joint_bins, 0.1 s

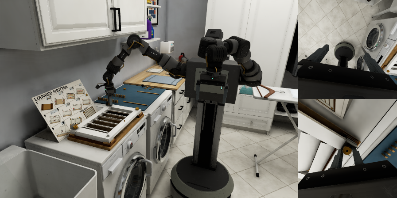R joints -26 132 -40 95 -16 33 -23, 328 -701 86, 0 0 -100, -69 -72 0, 30. L joints 133 -16 -148 46 -74 76 140, 605 60 336, 0 0 -100, 0 -100 0, 110. Torso joints 689. Base. Camera 1558 152 692, -85 -37 -37, -40 92 0

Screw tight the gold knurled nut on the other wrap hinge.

132 124 135 127 115 127 167 39 128 128 127 128 129 128 128 255 128 128 128 128
